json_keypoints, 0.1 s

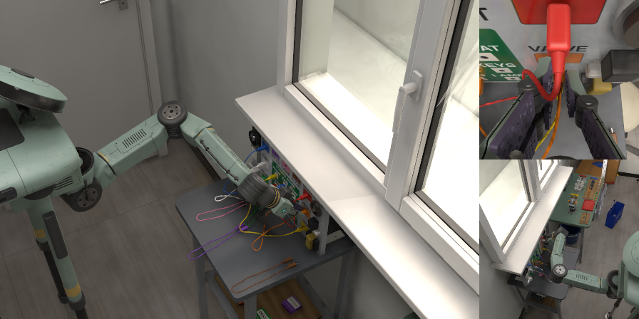R 796 -343 894, 65 -5 -76, -8 -100 0, 11. Base. Camera -64 -1390 2361, 39 63 -68, 84 -54 -1
{"arm": {"points": [717.9, -336.3, 984.8, 797.6, -327.2, 894.1, 795.0, -358.2, 894.1]}, "base": [0.0, 0.0, 0.000]}

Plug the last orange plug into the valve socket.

{"arm": {"points": [717.1, -336.5, 985.0, 797.4, -320.9, 894.4, 793.7, -365.0, 894.3]}, "base": [-0.1, 0.1, 0.000]}
